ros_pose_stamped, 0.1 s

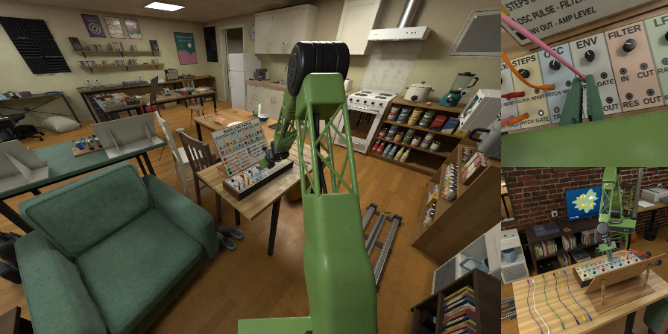R 893 103 875, 44 37 -82, 65 -76 0, 9. Base. Head -2 35. Camera 28 192 1493, 82 -3 -57, -3 -100 0
pose: {position: {x: 0.8928, y: 0.1026, z: 0.8752}, orientation: {x: -0.896, y: -0.328, z: -0.281, w: 0.101}}
gripper: {position: 0.0089}
base: {forward: 0.0000, left: 0.0000, turn_left: 0.000}
head: {pan: -0.033, tilt: 0.606}

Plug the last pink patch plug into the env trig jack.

pose: {position: {x: 0.8928, y: 0.1027, z: 0.8682}, orientation: {x: -0.896, y: -0.329, z: -0.281, w: 0.101}}
gripper: {position: 0.0000}
head: {pan: -0.035, tilt: 0.606}
